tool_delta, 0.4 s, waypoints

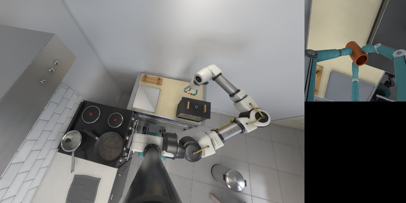R 335 841 421, 4 99 12, -43 12 -90, 27, tips 0 -14 198, 19 11 199, -20 12 199. Camera 1132, 0 93 36, 100 1 0

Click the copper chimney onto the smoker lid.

R587571461471500500485t500511497i472492490m528491490
